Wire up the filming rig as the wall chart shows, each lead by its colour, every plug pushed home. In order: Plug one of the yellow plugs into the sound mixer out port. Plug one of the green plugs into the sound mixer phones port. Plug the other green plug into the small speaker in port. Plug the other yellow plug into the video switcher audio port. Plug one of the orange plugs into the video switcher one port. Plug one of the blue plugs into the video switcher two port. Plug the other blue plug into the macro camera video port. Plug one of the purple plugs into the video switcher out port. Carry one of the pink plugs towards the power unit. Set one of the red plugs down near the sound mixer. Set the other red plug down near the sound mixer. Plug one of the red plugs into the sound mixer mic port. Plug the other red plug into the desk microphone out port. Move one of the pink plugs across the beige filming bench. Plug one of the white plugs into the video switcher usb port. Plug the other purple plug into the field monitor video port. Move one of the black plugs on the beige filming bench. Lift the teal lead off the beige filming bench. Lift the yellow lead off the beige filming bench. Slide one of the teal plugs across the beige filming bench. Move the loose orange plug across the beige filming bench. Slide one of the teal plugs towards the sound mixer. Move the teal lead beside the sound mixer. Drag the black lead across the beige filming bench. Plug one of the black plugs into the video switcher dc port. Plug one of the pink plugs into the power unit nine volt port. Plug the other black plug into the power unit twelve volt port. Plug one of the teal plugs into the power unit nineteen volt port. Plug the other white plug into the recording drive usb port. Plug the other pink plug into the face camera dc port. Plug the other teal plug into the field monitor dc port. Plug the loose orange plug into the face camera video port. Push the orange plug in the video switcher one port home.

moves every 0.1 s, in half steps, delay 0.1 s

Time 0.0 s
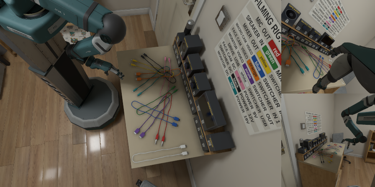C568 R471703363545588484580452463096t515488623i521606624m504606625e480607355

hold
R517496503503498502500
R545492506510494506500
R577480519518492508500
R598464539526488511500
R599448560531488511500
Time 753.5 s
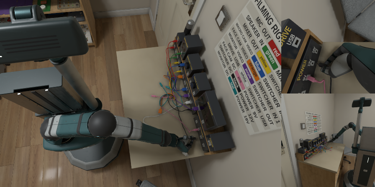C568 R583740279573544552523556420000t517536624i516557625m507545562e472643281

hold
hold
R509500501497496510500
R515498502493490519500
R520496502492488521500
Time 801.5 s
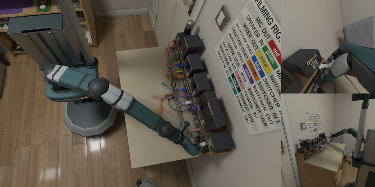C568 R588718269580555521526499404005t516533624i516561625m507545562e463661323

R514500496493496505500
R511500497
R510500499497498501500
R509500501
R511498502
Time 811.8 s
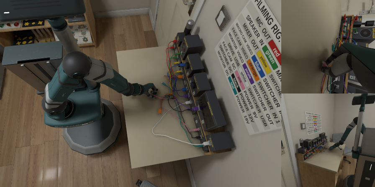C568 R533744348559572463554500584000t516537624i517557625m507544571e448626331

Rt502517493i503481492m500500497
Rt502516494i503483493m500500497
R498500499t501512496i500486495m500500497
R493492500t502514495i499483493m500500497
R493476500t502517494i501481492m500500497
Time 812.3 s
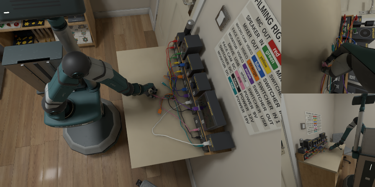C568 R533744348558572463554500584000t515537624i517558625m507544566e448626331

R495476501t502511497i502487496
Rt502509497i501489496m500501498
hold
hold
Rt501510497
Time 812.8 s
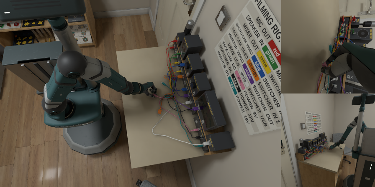C568 R532740348558572463554500584000t516536624i516557625m507545563e445624330

hold
hold
hold
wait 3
R498498499
R490498501
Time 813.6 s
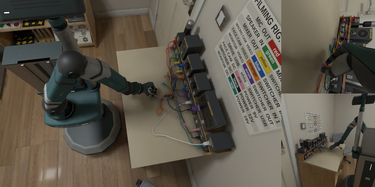C568 R532740348558572463554500584000t516535624i516557625m507545562e445624330

R483498502500498500500
R480498502
R480498502500498500500
R479498504500498500500
R479498504500498500500
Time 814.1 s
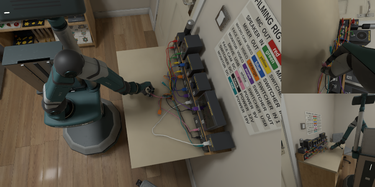C568 R528740349559572464553500585000t516535624i516557625m507545562e443623330

R479498504500498500500
R479498504500498500500
R479498504
R480498502500498500500
hold
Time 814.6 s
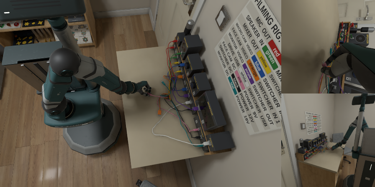C568 R523739350560572465551500586000t516535624i516557625m507545562e440621330

hold
hold
R498498499t501513496i502488496
Rt501516494i502486494
Rt501514495i502487495
Rt501510497i502490496
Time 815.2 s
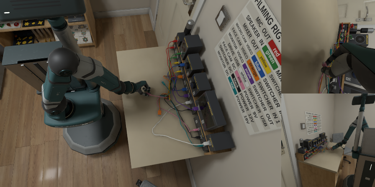C568 R522739350560572465551500586000t516536624i516557625m507545562e439621330

hold
hold
hold
hold
hold
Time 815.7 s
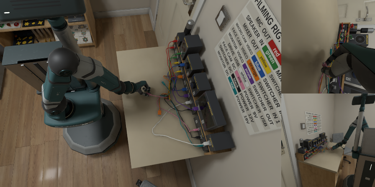C568 R522739350560572465551500586000t515536624i516557625m507545562e439621330

hold
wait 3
R511502504511512513500t501509497i501490497
R526506511522524527500
R539508513530534536500t502510497
R542510515535542539500t502512496i502488495
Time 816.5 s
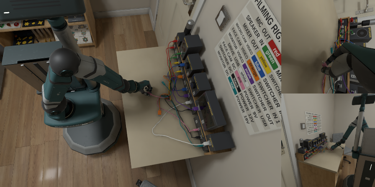C568 R525741351547582467560498580000t515536624i516557625m507545562e440621330

R542508515536548537500t502514495i503486494
R538508515536552533500t501512496i502488496
R531506511538554527500t500510497i501491497
R525504505539556520500t501509497
R518502501540558514500t501511497i502488496
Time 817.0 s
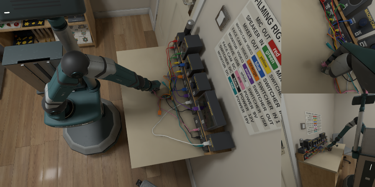C568 R533744355507599486589500545000t516536624i516557625m507545562e447626331

R512500500541558510500t501513496i502486495
R508500498543558506500t501515495i503484494
R506500497542558504500t501513495i502487495
R505502496545556498500t501508497i501492497
R502504497548554493500
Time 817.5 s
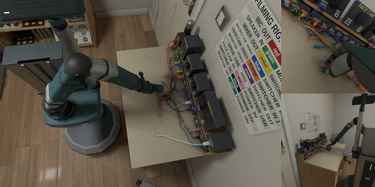C568 R536744357502597522600500494000t515536624i516557625m507545562e449627330

R499504497549552487500t502509497i502491497
R499504497551548484500t502511497i502488496
R499508497553542477500t502513496i502486495
R498508496553536473500t503515495i502484494
R495508497546528473500t504517494i503483493
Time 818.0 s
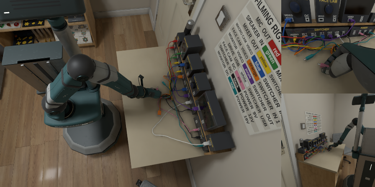C568 R537744357531576557588499453000t515536624i516557625m507545562e452629330

R497508498536520477500t504519493i503481492
R498506499521510487500
hold
hold
hold
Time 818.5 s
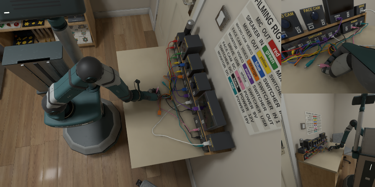C568 R537744357547557567582500442000t514537624i516557625m507545562e458634331

hold
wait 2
Rt504516494i503484493
Rt502507498i501493498
Rt500499500i500501500
Rt500498500i500502500
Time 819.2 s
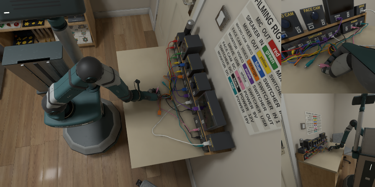C568 R537744357547557567582500442000t515537624i516557625m507545562e458634331

hold
hold
hold
Rt499499500
Ri500498499
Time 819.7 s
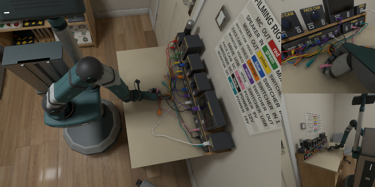C568 R537744358547557567582500442003t515535624i516560626m507545562e458634331

hold
hold
Ri500498500
Rt500497501i499500500m500499505
Rt500502500i500497499m499498511
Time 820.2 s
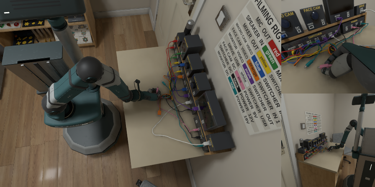C568 R537744358547557567582500442003t515535624i516560625m507545562e458634331

Rt501505499i501495498m500499507
Rt501504499m500500501
Ri500497499
Rt500502500i500498500
hold
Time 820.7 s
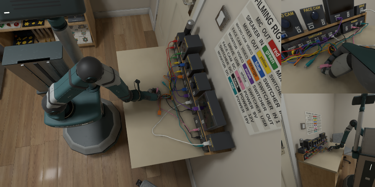C568 R537744358547558567582500442002t515535624i516559625m507544569e458634331

hold
Rt500503499i501496499
Ri500497499
Rt500502499m500500501
Rt500501500i500498500
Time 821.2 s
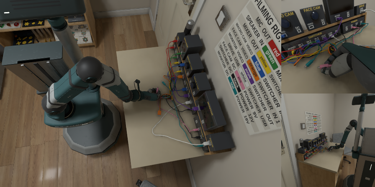C568 R537744358547558567582500442002t515535624i516559625m507543568e458634331

Rt500504499i501496499m500500502
Rt500508498i501492498m500501500
Rt501511496i502489496m500500497
Rt501511497
Rm500500497
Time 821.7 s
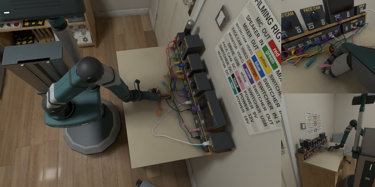C568 R537744358547557567582500442001t515536624i516558625m507544569e458634331

Rm500500497
R501492498m500500497
R503476495500502500500i501490497m500501497
R505460491502504501500
R508454486506508506500
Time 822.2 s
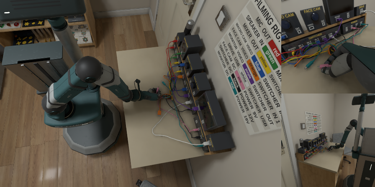C568 R537742357547557567582500442000t515536624i516558625m507544564e456633330

R514454480513512514500
R522454474523520525500
R525456473527526530500t501511496i502489496
R524462475523524528500t501514495i502487495
R518474478516518521500t502517494i503484494
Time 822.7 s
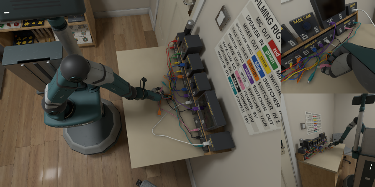C568 R542731352548555568571521433000t515536624i516558625m507545563e447625327

R510486487507510511500
Rt501510497i502490497
hold
hold
R518494490510512511500
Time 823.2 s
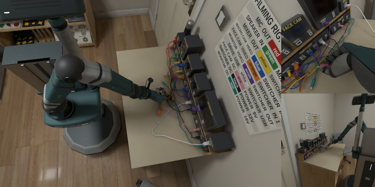C568 R544727350549555568562533429000t516536624i517558625m507545563e444623325

R540486479519524523500
R553480473526534531500t501511496i501489496
R558478472526538534500t501514495i502486495
R561478471525540536500t501516494i502484493
R562480474522540534500t501519493i503482492
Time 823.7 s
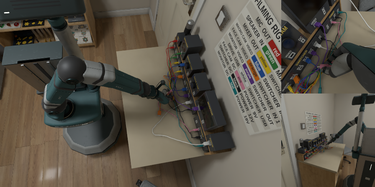C568 R554724345553553566537555426000t516536624i516558625m507545563e447624324

R560484480520538530500t502521492i504480491
R558488488517534526500t502523490i504479490
R552490494513528521500
R546492497509524519500
R541494496507522516500
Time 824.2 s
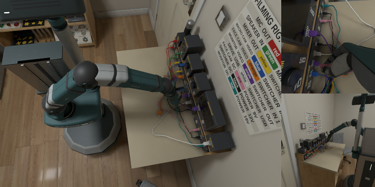C568 R570720341558557558497572431000t516537624i517557625m507545563e457633324

R536496498506518513500
R523496500504512509500
hold
Rt502519493i503481492
Rt501512496i501488495m500500499
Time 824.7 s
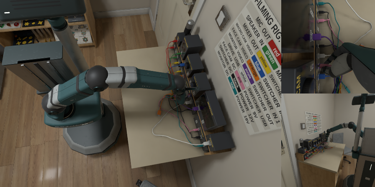C568 R577719341559561553480574436000t516537624i517557625m507545563e465641325

Rt501509497i498491496
Rt504508497i495490496
Ri499490497
hold
hold
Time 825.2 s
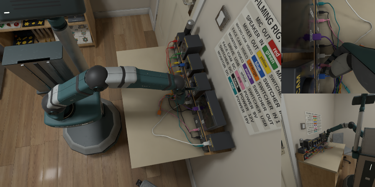C568 R577719341559561553480574436000t515536624i516558625m507545562e465640325

hold
hold
hold
hold
hold
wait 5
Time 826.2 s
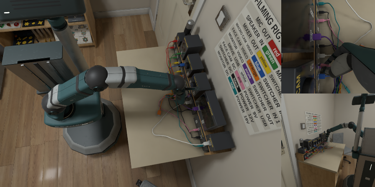C568 R577719341559561553480574436000t516537624i516558625m507545562e465640325

Rt501509497m500500501
hold
hold
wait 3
R504500500497492489500
R510502499495484481500
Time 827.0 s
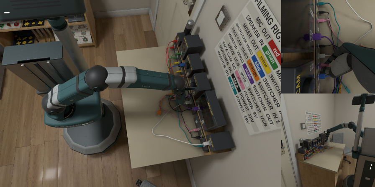C568 R577719341559561553481574436000t516537624i516558625m507545563e465640325

R510502499493482477500
R508502498493484480500
R504500500495490488500
hold
R500498500
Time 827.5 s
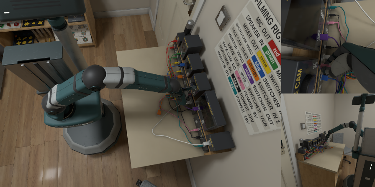C568 R580719341561554558501572431000t516537624i516558625m507545563e463638324

Rt500509498i502489496
hold
hold
hold
hold
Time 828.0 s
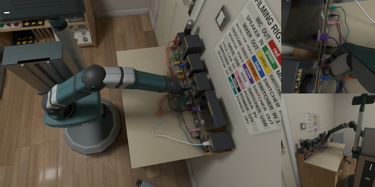C568 R580719341561554558501572431000t515536624i516557625m507545563e463638324

hold
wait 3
R503500499
R505500499498498499500t502512496i502488496
R507500500i502488495
R509500501t502514495i502487495
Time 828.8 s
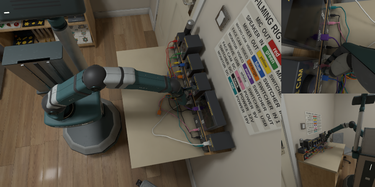C568 R580719341561554558502572431000t515536624i516557625m507545563e463639324

R509502501
R511500502
R512498503
R511498504t504516495i503484494
R513498505t505519493i504480492
